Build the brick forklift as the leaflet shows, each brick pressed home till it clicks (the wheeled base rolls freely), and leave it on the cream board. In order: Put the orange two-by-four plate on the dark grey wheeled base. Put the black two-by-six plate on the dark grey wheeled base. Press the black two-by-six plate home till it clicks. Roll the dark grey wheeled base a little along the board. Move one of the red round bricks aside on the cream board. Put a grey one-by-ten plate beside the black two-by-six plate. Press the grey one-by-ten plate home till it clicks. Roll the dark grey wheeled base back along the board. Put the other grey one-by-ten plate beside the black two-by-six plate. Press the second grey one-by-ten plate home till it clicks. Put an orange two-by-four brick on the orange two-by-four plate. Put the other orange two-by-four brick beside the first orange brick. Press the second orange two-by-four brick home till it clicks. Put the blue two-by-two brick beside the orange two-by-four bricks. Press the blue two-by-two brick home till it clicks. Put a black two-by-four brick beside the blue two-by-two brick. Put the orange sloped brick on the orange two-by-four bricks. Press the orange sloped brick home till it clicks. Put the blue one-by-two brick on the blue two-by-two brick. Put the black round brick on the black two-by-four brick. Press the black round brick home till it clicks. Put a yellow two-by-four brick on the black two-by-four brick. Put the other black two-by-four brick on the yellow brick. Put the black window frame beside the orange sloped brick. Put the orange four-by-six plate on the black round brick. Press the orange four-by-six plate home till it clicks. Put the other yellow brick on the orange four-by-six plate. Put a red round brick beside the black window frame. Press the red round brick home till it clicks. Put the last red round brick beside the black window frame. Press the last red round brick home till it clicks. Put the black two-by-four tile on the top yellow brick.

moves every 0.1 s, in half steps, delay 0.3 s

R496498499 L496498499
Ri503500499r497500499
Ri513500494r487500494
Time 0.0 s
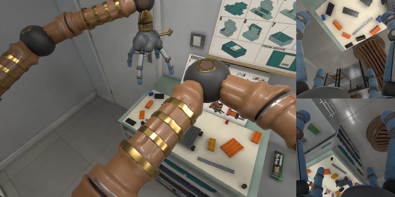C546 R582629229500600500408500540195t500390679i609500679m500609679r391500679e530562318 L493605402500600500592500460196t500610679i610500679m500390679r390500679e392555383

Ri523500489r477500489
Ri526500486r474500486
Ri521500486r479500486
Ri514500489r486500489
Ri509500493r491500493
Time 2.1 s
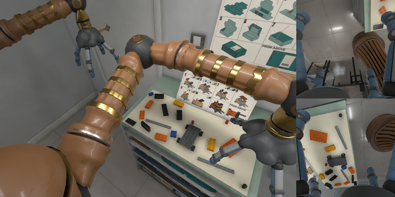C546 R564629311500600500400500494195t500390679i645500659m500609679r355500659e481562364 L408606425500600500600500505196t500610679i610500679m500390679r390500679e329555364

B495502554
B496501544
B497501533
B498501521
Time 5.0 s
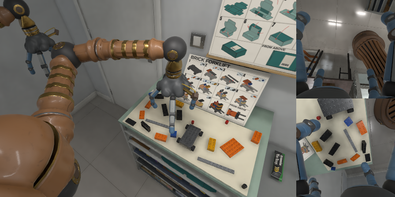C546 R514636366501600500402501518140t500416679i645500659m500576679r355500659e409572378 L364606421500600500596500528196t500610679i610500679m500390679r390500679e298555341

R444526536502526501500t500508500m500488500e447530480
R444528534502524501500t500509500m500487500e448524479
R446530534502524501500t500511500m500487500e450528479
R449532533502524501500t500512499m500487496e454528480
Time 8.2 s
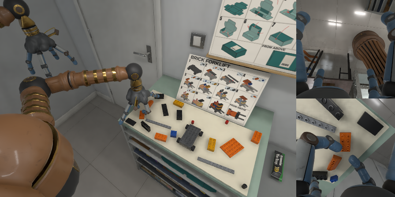C546 R475674393500600500433500575029t500475663i644500660m500524663r357500660e376595361 L364606421500600500596500528196t500610679i610500679m500390679r390500679e298555341

hold
R499514498
R501530498
R501534498e501532496
R499530498e501528496
R497522495
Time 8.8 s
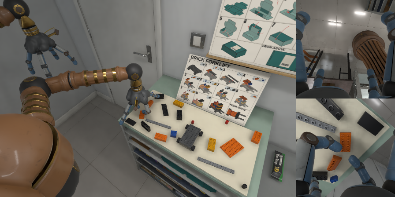C546 R475677393500600500433500575029t500475663i644500660m500524663r357500660e376597361 L364605421500600500596500528196t500610679i610500679m500390679r390500679e298555341

R499514496
R499510498
R499506498
hold
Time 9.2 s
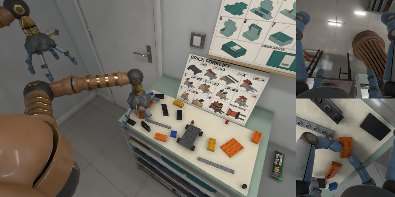C546 R475683393500600500433500575029t500475663i644500660m500524663r357500660e377601361 L364606421500600500596500528196t500610679i610500679m500390679r390500679e298555341

hold
Rt500503500i502500498m500497500
Rt500505500m500495500
Rt500505500m500494500
Rt500501499m500499499
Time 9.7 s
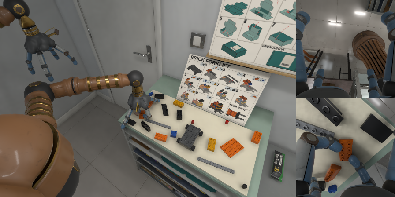C546 R475684393500600500433500575028t500476663i643500660m500524663r357500660e377602361 L364606421500600500596500528196t500610679i610500679m500390679r390500679e298555341

Rt500502497i501500499m500496496r499500499
Ri499500501r502500501
Ri498500502m500496497r503500503
Ri498500502r502500502
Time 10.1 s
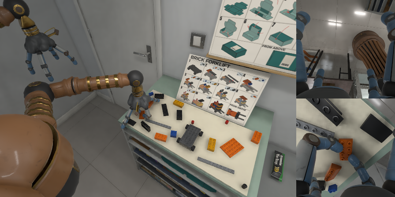C546 R475684393500600500433500575025t500478664i642500661m500523664r357500660e377602361 L364605421500600500596500528196t500610679i610500679m500390679r390500679e298555341

hold
Ri498500501r501500501
hold
R499496498
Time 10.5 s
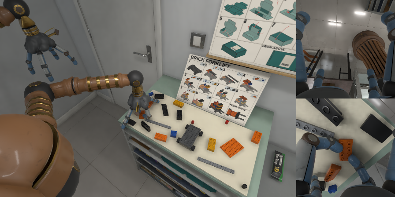C546 R475684393500600500433500575025t500478663i640500663m500522663r361500663e377602361 L364606421500600500596500528196t500610679i610500679m500390679r390500679e298555341

R499488498
R501476496
R510462488500496500500
R524456476500488500500
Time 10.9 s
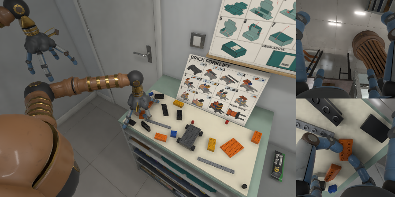C546 R475684393500600500433500575025t500478663i633500668m500522663r362500664e377601361 L364606421500600500596500528196t500610679i610500679m500390679r390500679e298555341

R546460455500476500500
R567468436500468500500
R581478422500462500500
R589484416500458500500e577526537
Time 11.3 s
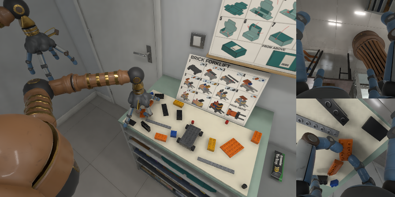C546 R479676389500600501428500570025t500478663i633500669m500522663r362500664e380598364 L363606421500600500596500528196t500610679i610500679m500390679r390500679e298555341

R590492414500456500500e583528537
R590496414498456499500e590524535
R590498414498456499500e597526531
R590498414500456500500e607532525
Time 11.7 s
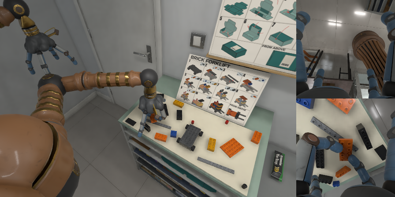C546 R500672370500600501409499541025t500478663i633500669m500522663r362500664e397601372 L364606421500600500596500528196t500610679i610500679m500390679r390500679e298555341

R587498417500456500500
R584498420501460498500
R570498433501466498500
R553500447501474498500
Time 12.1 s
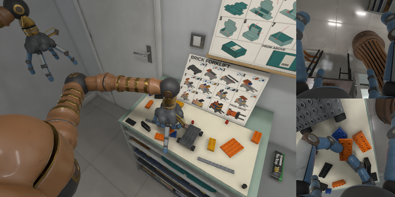C546 R518672353499600500401499512025t500478663i633500669m500522663r362500664e421607378 L364605421500600500596500528196t500610679i610500679m500390679r390500679e298555341

R531504465501484498500
R514506481499492498500
R504504493
hold
